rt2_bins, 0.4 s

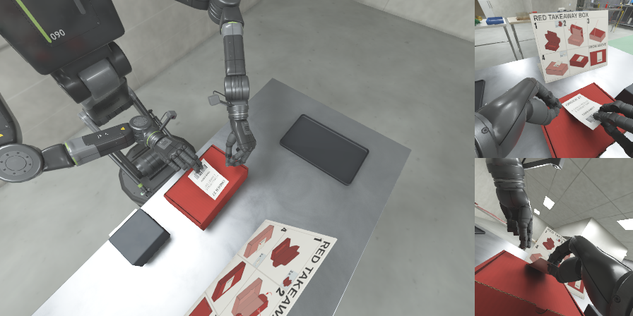R 525 -3 129, 79 8 -61, 61 1 79, 0, tips 15 42 123, 23 52 125, 7 54 125, -10 42 56, -22 42 51. L 585 80 130, -6 -58 -81, -100 10 0, 0, tips 14 -43 123, 24 -49 125, 6 -51 126, -10 -41 60, -22 -40 55. Base. Camera 822 -149 747, -32 36 -87, 74 67 0

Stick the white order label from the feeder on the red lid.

0 125 128 123 128 123 128 255 128 128 128 128 128 128 128 128 128 128 128 128 128 128 128 133 82 110 128 127 127 255 128 128 128 128 128 128 128 128 128 128 128 128 128 128 128 128 128 128
